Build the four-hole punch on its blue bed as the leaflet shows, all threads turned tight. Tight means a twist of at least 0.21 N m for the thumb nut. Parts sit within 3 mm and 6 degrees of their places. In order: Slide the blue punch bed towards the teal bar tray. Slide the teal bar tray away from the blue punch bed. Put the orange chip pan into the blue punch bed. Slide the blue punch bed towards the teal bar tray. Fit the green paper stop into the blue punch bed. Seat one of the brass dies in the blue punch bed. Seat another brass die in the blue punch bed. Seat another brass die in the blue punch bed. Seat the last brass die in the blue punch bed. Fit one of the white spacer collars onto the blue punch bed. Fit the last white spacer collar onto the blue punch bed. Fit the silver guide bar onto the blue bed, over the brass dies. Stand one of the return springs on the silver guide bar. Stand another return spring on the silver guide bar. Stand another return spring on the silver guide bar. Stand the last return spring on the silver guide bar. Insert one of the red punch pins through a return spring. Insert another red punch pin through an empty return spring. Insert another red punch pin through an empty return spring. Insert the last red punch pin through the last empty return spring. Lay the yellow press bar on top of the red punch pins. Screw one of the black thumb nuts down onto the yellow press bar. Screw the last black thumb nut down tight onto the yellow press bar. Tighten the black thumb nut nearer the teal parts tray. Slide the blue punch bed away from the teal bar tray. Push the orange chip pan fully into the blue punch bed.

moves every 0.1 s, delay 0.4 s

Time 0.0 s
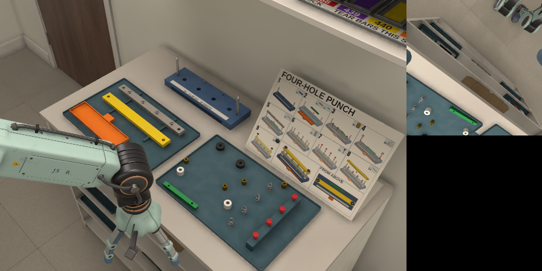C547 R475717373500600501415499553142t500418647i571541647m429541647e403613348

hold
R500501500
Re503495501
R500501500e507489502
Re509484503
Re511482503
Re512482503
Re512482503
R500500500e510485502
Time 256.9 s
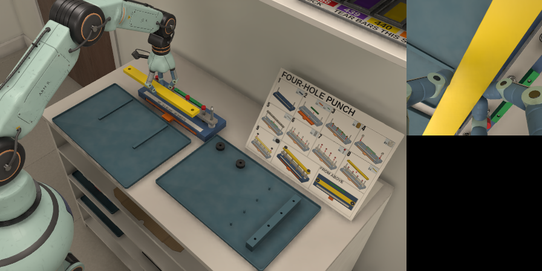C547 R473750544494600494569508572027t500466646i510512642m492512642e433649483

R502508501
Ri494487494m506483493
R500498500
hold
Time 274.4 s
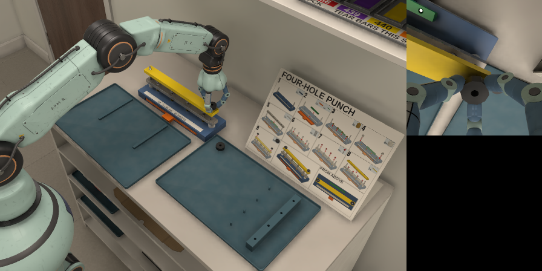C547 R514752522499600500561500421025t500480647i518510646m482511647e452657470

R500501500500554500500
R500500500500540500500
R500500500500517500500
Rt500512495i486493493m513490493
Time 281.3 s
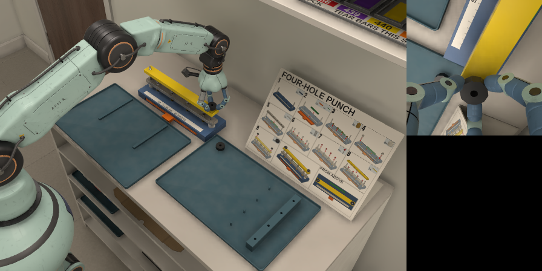C547 R514752522499600500586500552025t500480646i518511646m483510646e452657470

R499499500500553500500
R499500500500553500500
R499500500500555500500
R499499500500554499500
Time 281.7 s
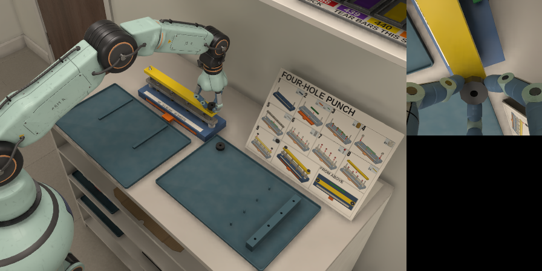C547 R514752522499600500598501483025t500480646i518511646m483510646e452657470

R500499500499553499500
R500500500500554500500
R500500501500554500500
R500499500500554500500
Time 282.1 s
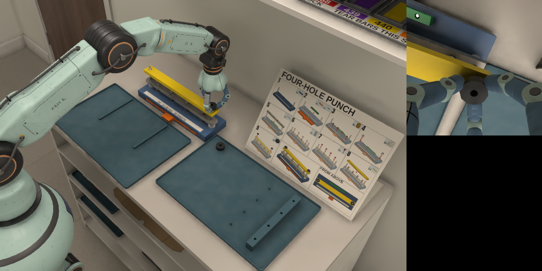C547 R514752522499600501554501416025t500479646i518510646m483510646e452657470

R500499500500550500500
R500500500500530500500
hold
R500499500500502500500
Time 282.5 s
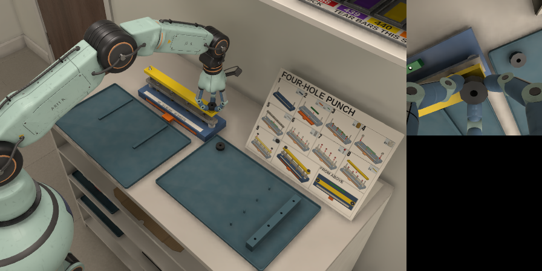C547 R514752522499600500465500406025t500479646i518510646m483510646e452657470

hold
hold
hold
hold
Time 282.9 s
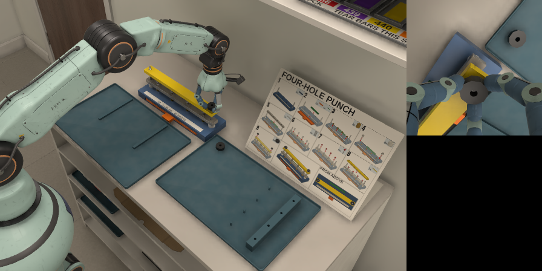C547 R514752522499600501442500419025t500479646i518510646m483510646e452657470

Ri486491493m513488492
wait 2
R500499500500499500500t500506497i493496496m507494496
R500499500500494500500t500501500i500500501m501500500
R500499500500476500500t500498500i502501500m498501500
R500499500500457500500t500496500i504502500m497502500
R500500500500449500500
R500500500500447500500i502500500
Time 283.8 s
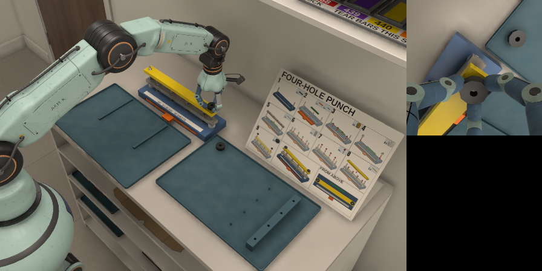C547 R514752522499600501443500418026t500479646i518511646m482510646e452657470

R500500500500447500500i501500500m498502500
R500500500500447500500t500499500m498501500
R500500500500445500500
R500500500500446500500
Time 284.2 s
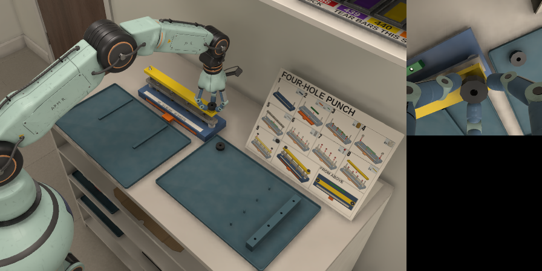C547 R514752522499600500504500400033t500475646i522513646m480512647e452657470

R500500500500448501500i501501500
R500500500500447501500
R500500500500446500500
R500500500500446500500
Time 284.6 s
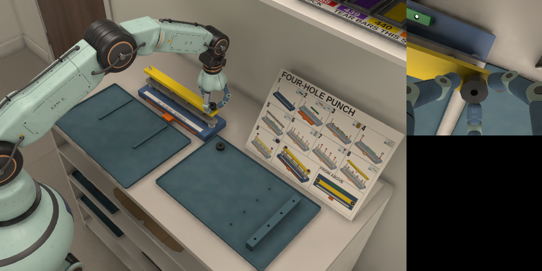C547 R514751522500600500576500435036t500474646i522513646m478513647e452656470

R500500500500447500500
R500500500500447500500
R500500500500446500500
R500500500500446501500
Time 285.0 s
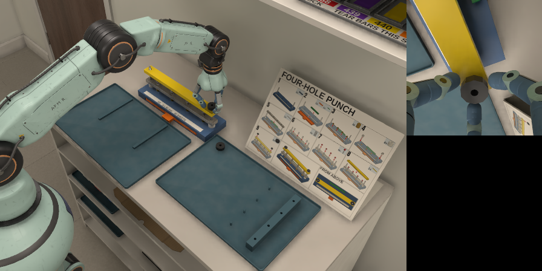C547 R514752522500600500600500501037t500474646i523513646m478513647e452657470

R500500500500446501500
R500500500500446500500
R500500500500447500500
R500500500500447500500
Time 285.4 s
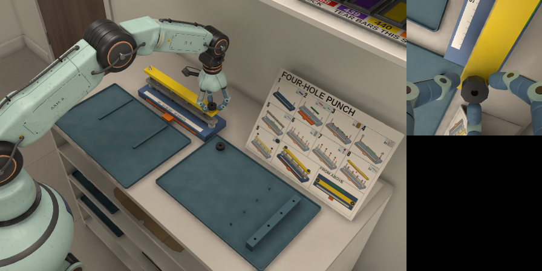C547 R514752522500600500568500573037t500474646i523513646m478513647e452656470

R500500500500447500500
R500500500500447500500
R500500500500447500500
R500500500500447500500
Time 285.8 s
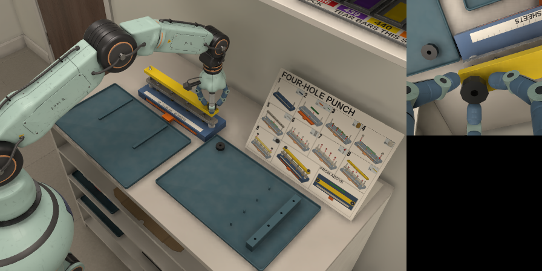C547 R514752522499600500482499598037t500474646i523514646m478513647e452657470

R500500500500446500500
R500500500500446500500
R500500500500447500500
R500500500500450500500
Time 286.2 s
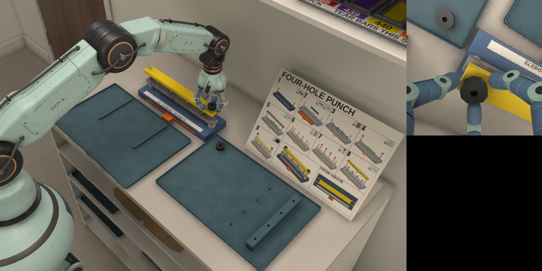C547 R514752522499600500416499554037t500474646i523514646m478513647e452657470

R500500500500469500500
hold
hold
hold
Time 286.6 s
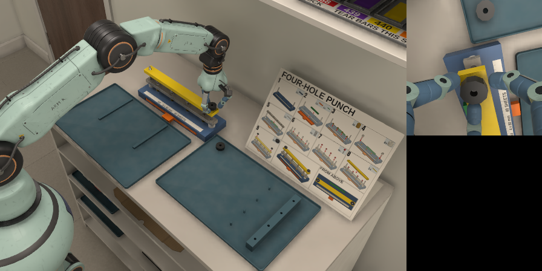C547 R514752522499600500403499477037t500474646i523514646m478513647e452657470

Rt500505500i496498500m504497500
hold
Rt500505500i496498500m505497500
Ri496498500m505498500
Rt500499500i496498500m501500500
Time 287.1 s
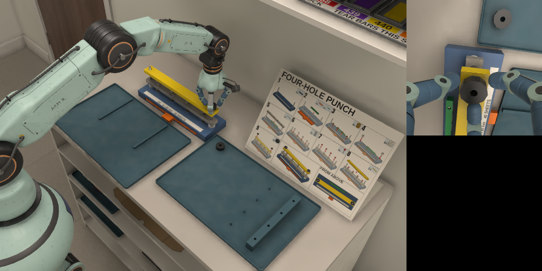C547 R514752522499600500409499459036t500474646i523513646m478513647e452657470

Rt500504499i497498499m505497498
Rt500509496i491495495m511494494
Rt500511495i489494494m513493493
R500500500500512500500t500510496
R500500500500534500500i490494495m512493494
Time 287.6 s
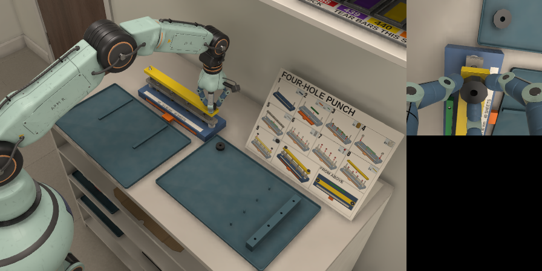C547 R514752522499600500409499460027t500478647i519511647m481510647e452657470

R500500500500549500500
R500500500500552500500i488494495m512491494
R500500500500553500500t500511496i487493494m513490493
R500499500500553500500t500512495i485493493m515489492
R500499500500554500500t500513494i484492492m515489491
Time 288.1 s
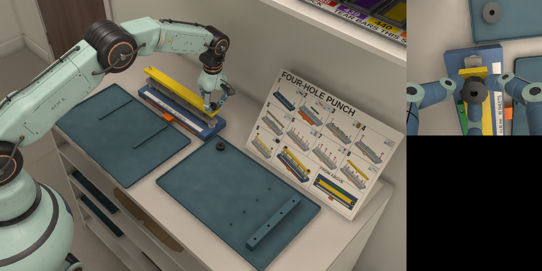C547 R514752522499600500400499503025t500479646i519510646m483511646e452657470

R500500500500554500500
R500500500500553500500
R500499500500553500500
R500499500499554500500
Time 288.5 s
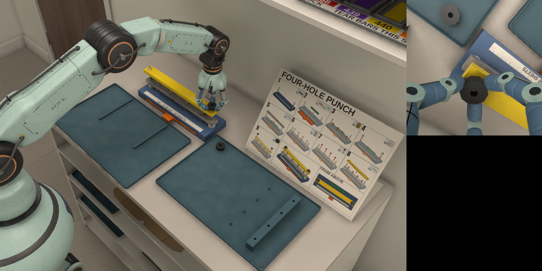C547 R514752522499600500427499568025t500479646i518510646m483510646e452657470

R500500499499554500500
R500500499500553499500
R500499500500554499500
R500499500500554500500
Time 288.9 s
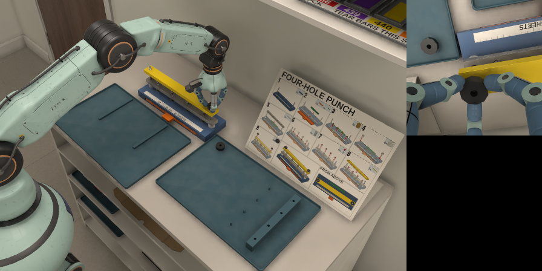C547 R514752522499600500500500600025t500480646i518510646m483511646e452657470

R500500499500554500500
R500500499500553500500
R500499499500555500500i483493492m514488492
R500499499500553499500
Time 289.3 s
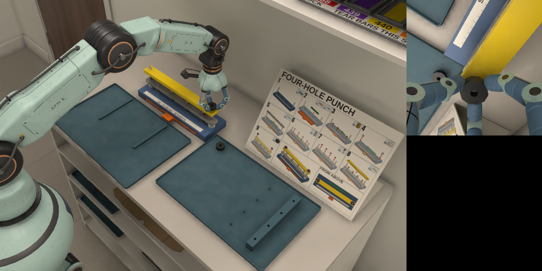C547 R514752522500600500573500568025t500480646i518510646m483511646e452657470

R500500499500554499500
R500500499500555500500
R500499499500553500500
R500499499500553500500
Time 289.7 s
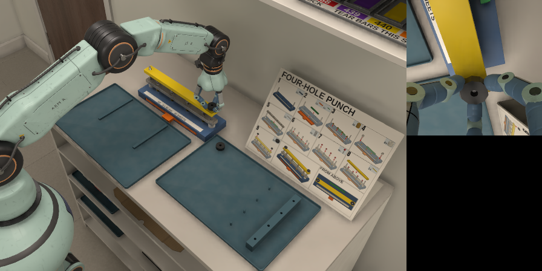C547 R514752522499600500600501494025t500480646i518511646m483510646e452657470

R499500500500553500500
R499500500500555500500
R499500499500554499500
R499499500499554499500
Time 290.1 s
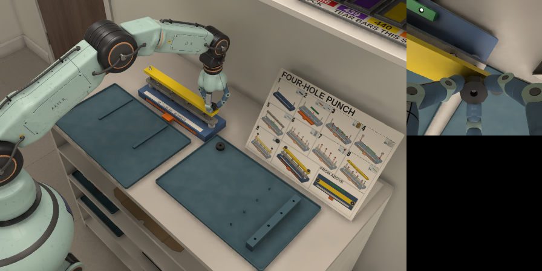C547 R514752522499600500555501417025t500480646i518511646m482510646e452657470

R499499500500554500500
R500500500500542500500
R500499500500521500500
Rt500510496i487494494m513490493
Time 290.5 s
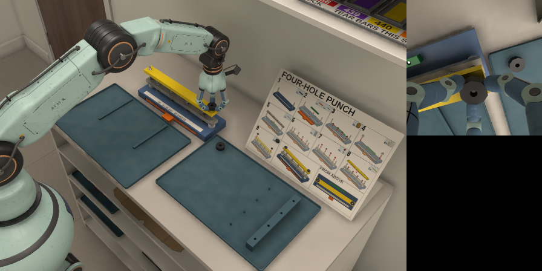C547 R514752522500600500486500401025t500479646i518511646m482510646e452657470

Rt500509496i490495495m511491494
hold
R499500500500499500500t500504499i495497498m506495498
R499500500500498500500t500501500i499500500m501500500
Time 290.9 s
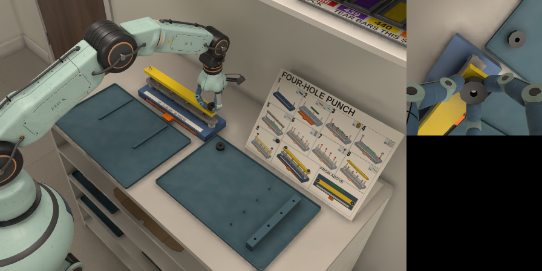C547 R514752522499600500441500419025t500479646i517511646m482510647e452657470

R500500500500486500500t500498500i501501500m498501500
R500500500500465500500t500496500i503502500m497502500
R500500500500451500500t500497499m497502499
R500500500500447500500
R500500500500447500500t500499500m498502500
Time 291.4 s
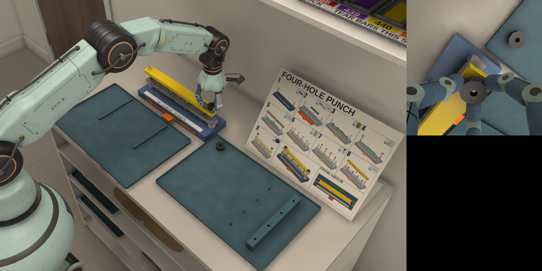C547 R514752522500600500445500417028t500478647i519511646m481510647e452657470

R500500500500446501500i501500500
R500500500500447501500i501500500
R500500500500447500500i501500500
R500500500500447500500i501500500
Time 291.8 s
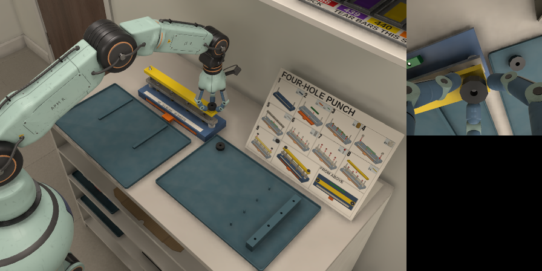C547 R514752522500600500504500400034t500475646i521513646m478512646e452657470

R500500500500447500500
R500500500500447500500
R500500500500447500500
R500500500500446501500
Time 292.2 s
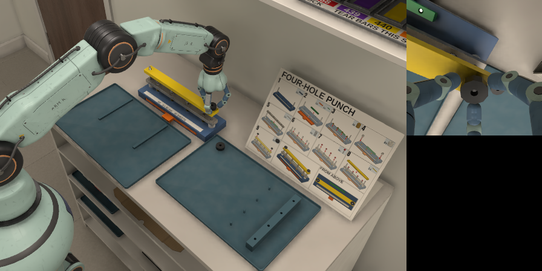C547 R514752522499600500582501443036t500474647i522513646m477513647e452657470

R500500500500446501500
R500500500500446500500
R500500500500447500500
R500500500500447500500
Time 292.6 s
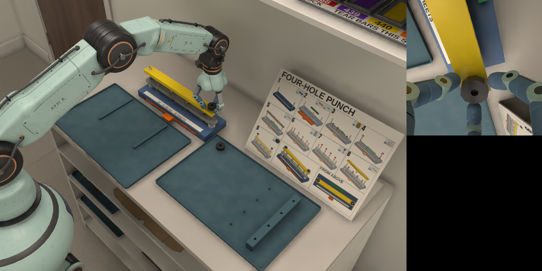C547 R514752522500600500599500510036t500474647i523513646m477513647e452657470

R500500500500447500500
R500500500500446500500
R500500500500446500500
R500500500500446500500
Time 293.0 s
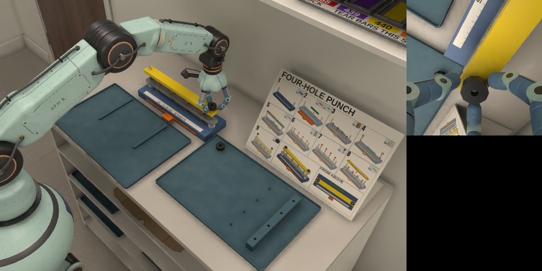C547 R514752522499600500560500580036t500474647i523513646m477513647e452657470

R500500500500447500500
R500500500500446500500
R500500500500446500500
R500500500500445500500
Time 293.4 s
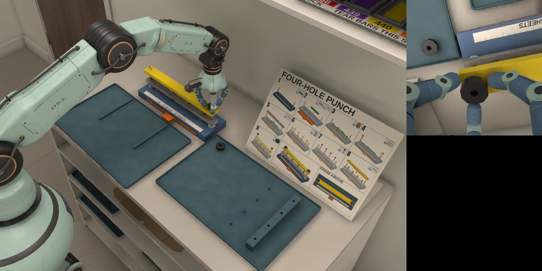C547 R514752522499600501482499598036t500474647i523513646m477513647e452657470

R500500500500446500500
R500500500500447500500
R500500500500447500500
R500500500500458500500
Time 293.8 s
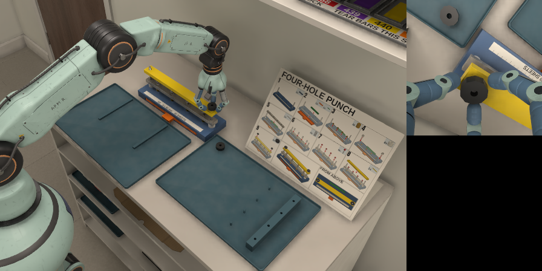C547 R514752522499600501411499545036t500474647i523513646m477513647e452657470

R500500500500480500500
hold
hold
hold
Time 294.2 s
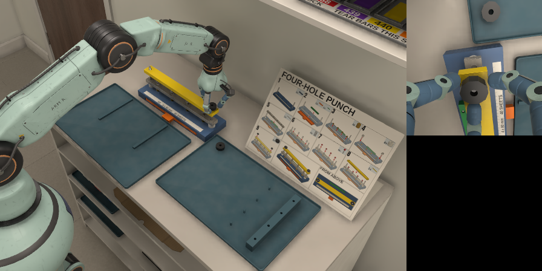C547 R514752522499600500403499475036t500474647i523513646m477513647e452657470

hold
Rt500505500i496498500m505498500
hold
Rt500505500i496498500m505497500
Rt500499500i496498500m505497500
Rt500499500i496497500m500499500
